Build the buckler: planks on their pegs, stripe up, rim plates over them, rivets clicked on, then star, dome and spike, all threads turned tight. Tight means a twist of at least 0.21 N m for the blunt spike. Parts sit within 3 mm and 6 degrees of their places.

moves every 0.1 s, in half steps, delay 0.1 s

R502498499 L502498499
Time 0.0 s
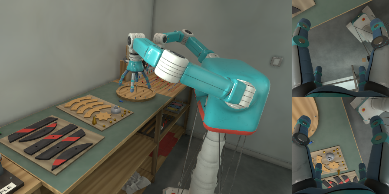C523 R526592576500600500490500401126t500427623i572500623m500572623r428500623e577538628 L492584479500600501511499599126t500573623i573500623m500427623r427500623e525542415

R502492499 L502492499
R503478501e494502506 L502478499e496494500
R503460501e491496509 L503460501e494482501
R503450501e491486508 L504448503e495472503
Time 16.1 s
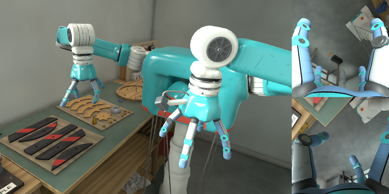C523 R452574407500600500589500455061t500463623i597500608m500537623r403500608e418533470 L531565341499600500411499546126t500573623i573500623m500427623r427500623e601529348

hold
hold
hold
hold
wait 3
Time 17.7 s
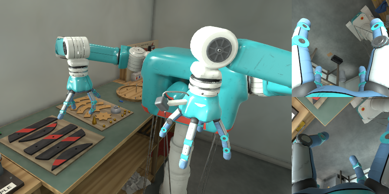C523 R449585405502600499591498460061t500463623i597500608m500537623r403500608e416544470 L531566341499600500411499546126t500573623i573500623m500427623r427500623e601529348

R480560502497498497500e495568515 Le498502499
R477566506497498497500e498572520
R474568511496498499500e499572529
R472570516496500499500e505576533
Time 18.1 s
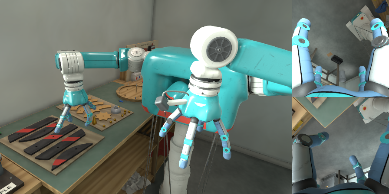C523 R444598404505600496592494462061t500463623i597500608m500537623r403500608e415559473 L531565341499600500411499546126t500573623i573500623m500427623r427500623e601529348

R472570523496502499500e507574538
R470572529498504499500e512574543
R469570534500506500500e515570546
R467568540500508500500e518562551
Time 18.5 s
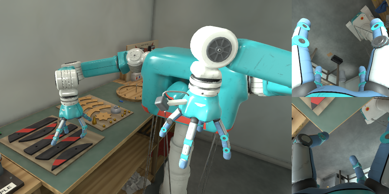C523 R438614409506600494592492461061t500463623i597500608m500537623r403500608e417575481 L531565341499600500411499546126t500573623i573500623m500427623r427500623e601529348

R465568546501510502500e520558556
R466562550501510502500e523552555
R468556555503508503500e523546555
R470552556505508504500e524540551
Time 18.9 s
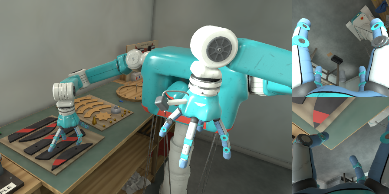C523 R430629418505600494589493455061t500463623i597500608m500537623r403500608e421587492 L531565341499600500411499546126t500573623i573500623m500427623r427500623e601529348

R473546554505510506500e523532549
R476538551505510506500e522524544
R482532547505508504500e520520537
R484524539503506503500e518516531
